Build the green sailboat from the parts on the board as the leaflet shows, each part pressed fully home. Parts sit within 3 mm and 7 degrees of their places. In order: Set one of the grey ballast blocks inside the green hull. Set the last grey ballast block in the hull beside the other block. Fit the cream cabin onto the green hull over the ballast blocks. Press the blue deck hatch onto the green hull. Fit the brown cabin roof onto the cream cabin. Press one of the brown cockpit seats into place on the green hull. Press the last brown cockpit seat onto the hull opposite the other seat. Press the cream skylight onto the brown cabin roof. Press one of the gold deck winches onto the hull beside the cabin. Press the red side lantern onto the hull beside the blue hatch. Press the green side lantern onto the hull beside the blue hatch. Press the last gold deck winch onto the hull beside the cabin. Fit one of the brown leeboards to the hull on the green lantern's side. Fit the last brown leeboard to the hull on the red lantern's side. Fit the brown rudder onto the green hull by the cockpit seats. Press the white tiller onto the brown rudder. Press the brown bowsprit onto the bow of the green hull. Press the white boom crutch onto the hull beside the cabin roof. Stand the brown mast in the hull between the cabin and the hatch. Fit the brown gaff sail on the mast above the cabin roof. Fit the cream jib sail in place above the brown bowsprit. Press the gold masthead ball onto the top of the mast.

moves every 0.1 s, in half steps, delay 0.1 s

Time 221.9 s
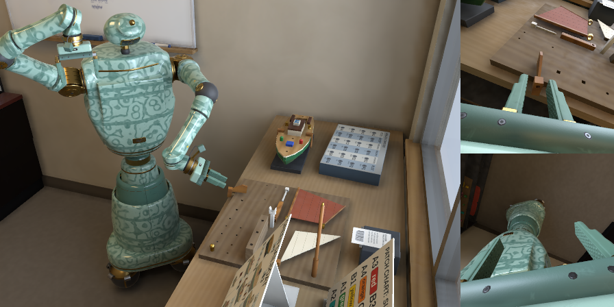C530 R361632618500600500407500463110e295607614 L490726586589545491490500400030e474655641

L488526487500492490500
L496520491499494494500
L500510498
hold
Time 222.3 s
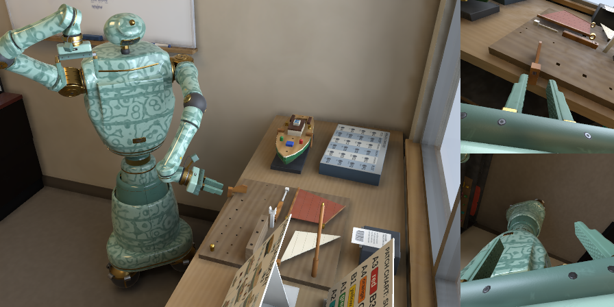C530 R361632618500600500407500463110e295607614 L487731583592539497497500400030e462666638

hold
L500500500
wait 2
L505504505500502500500
L510510510
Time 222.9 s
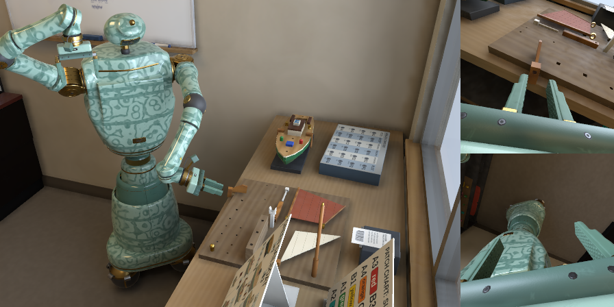C530 R361632618500600500407500463110e295607614 L487732583592539497496500400030e462666638

L521514508
L527514506
L528510504
L522508500
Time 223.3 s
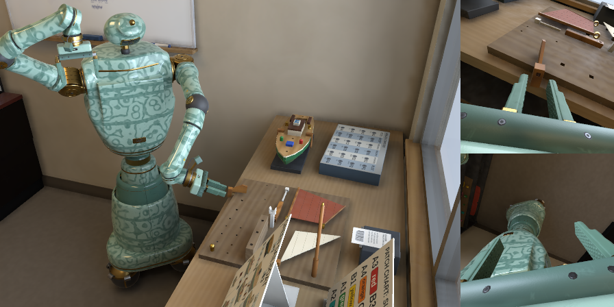C530 R361632618500600500407500463110e295607614 L492735585592539496496500400030e465668639

L516506499
L510504500
L504500501500502500500
hold
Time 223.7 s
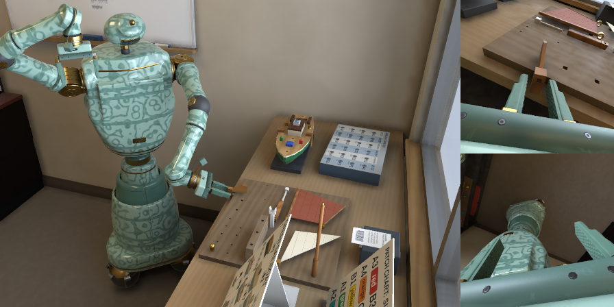C530 R361632618500600500407500463110e295607614 L495736585592539496496500400030e466669640

hold
L502500502500500500470
hold
hold
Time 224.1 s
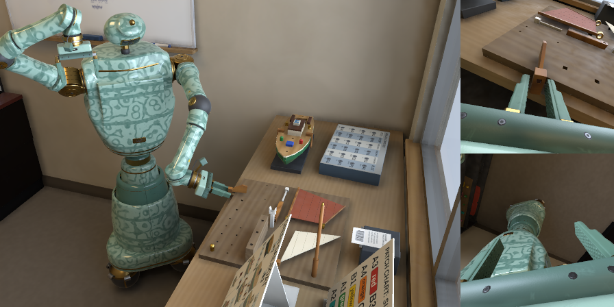C530 R361632618500600500407500463110e295607614 L495736585592539495495500400015e467668640

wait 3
L500490500
L500478502500498502500
L505464505499498504500
L512454511500498508500
